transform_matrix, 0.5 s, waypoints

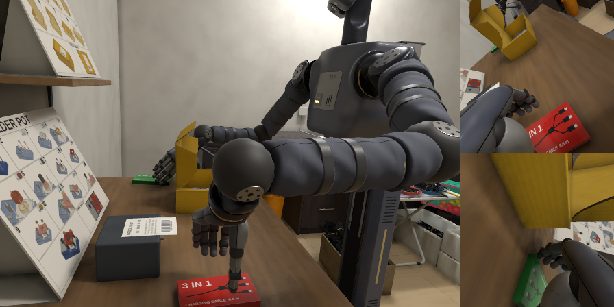R 607 -203 797, 65 -15 -74, 28 96 5, 88, tips 16 -5 124, 22 99 125, 4 97 125, -12 97 122, -28 97 106. L 515 428 845, 0 -1 -100, -3 100 -1, 81, tips 15 1 124, 21 -94 126, 4 -95 125, -12 -95 122, -28 -96 107. Base. Camera 621 859 1133, -23 -95 -22, -97 22 5
right matrix: -0.706 0.279 0.651 0.607 0.240 0.959 -0.151 -0.203 -0.667 0.050 -0.744 0.797; gripper: 0.088; thumb: 0.016 -0.005 0.124; index: 0.022 0.099 0.125; middle: 0.004 0.097 0.125; ring: -0.012 0.097 0.122; little: -0.028 0.097 0.106
left matrix: -1.000 -0.028 0.001 0.515 -0.028 1.000 -0.006 0.428 -0.001 -0.006 -1.000 0.845; gripper: 0.081; thumb: 0.015 0.001 0.124; index: 0.021 -0.094 0.126; middle: 0.004 -0.095 0.125; ring: -0.012 -0.095 0.122; little: -0.028 -0.096 0.107
base: 0.000 0.000 0.000

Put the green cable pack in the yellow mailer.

right matrix: -0.783 0.272 0.560 0.612 0.242 0.962 -0.128 -0.204 -0.573 0.035 -0.819 0.800; index: 0.021 0.098 0.125; middle: 0.004 0.098 0.125; ring: -0.012 0.099 0.122; little: -0.027 0.098 0.106
